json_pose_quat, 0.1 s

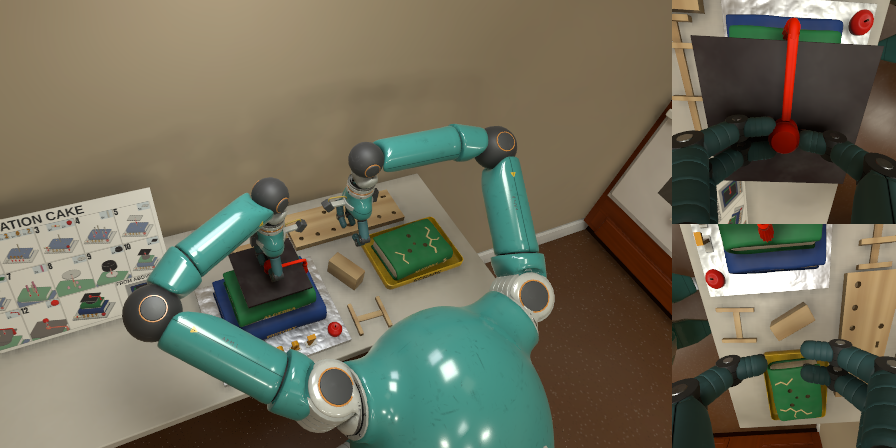R 423 -24 219, 1 -1 -100, 99 -11 1, 27, tips 0 -23 129, 12 22 130, -12 22 130. L 433 183 187, -1 1 -100, -100 9 1, 16, tips 0 19 130, 12 -15 131, -12 -13 130. Base. Camera -171 463 1133, 52 -39 -76, -48 -87 11
{"right": {"position": [0.423, -0.024, 0.219], "rotation": [0.005, 0.744, 0.668, 0.000], "gripper": 0.027, "thumb": [0.000, -0.023, 0.129], "index": [0.012, 0.022, 0.130], "middle": [-0.012, 0.022, 0.130]}, "left": {"position": [0.433, 0.183, 0.187], "rotation": [0.001, 0.676, -0.737, -0.005], "gripper": 0.016, "thumb": [0.000, 0.019, 0.130], "index": [0.012, -0.015, 0.131], "middle": [-0.012, -0.013, 0.130]}, "base": [0.000, 0.000, 0.000]}

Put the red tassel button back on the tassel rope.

{"right": {"position": [0.423, -0.023, 0.219], "rotation": [0.006, 0.744, 0.668, 0.001], "thumb": [0.000, -0.022, 0.129], "index": [0.012, 0.021, 0.130], "middle": [-0.012, 0.021, 0.130]}, "left": {"gripper": 0.013, "thumb": [0.000, 0.018, 0.129], "index": [0.012, -0.014, 0.130], "middle": [-0.012, -0.012, 0.130]}}
